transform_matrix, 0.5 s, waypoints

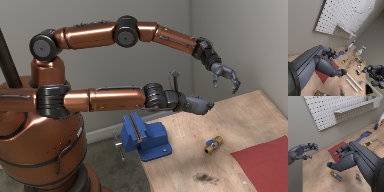R 695 172 282, 0 84 -54, 98 -10 -15, 18, tips 12 18 105, 12 60 105, 5 37 62, -8 34 55. L 723 283 269, 24 -96 -17, -96 -26 8, 49, tips 13 -8 105, 18 -70 105, 3 -70 105, -10 -71 102. Camera 1067 -769 1181, -42 64 -65, 88 47 -10
right matrix: 0.176 0.984 0.002 0.695 0.534 -0.097 0.840 0.172 0.827 -0.147 -0.543 0.282; gripper: 0.018; thumb: 0.012 0.018 0.105; index: 0.012 0.060 0.105; middle: 0.005 0.037 0.062; ring: -0.008 0.034 0.055
left matrix: 0.123 -0.962 0.244 0.723 -0.140 -0.261 -0.955 0.283 0.982 0.084 -0.167 0.269; gripper: 0.049; thumb: 0.013 -0.008 0.105; index: 0.018 -0.070 0.105; middle: 0.003 -0.070 0.105; ring: -0.010 -0.071 0.102

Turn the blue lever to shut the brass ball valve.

right matrix: 0.176 0.984 0.002 0.695 0.534 -0.097 0.840 0.172 0.827 -0.146 -0.543 0.157; gripper: 0.017; thumb: 0.013 0.018 0.105; ring: -0.009 0.034 0.055
left matrix: 0.124 -0.962 0.245 0.723 -0.139 -0.261 -0.955 0.284 0.982 0.084 -0.166 0.144; gripper: 0.050; index: 0.018 -0.070 0.106
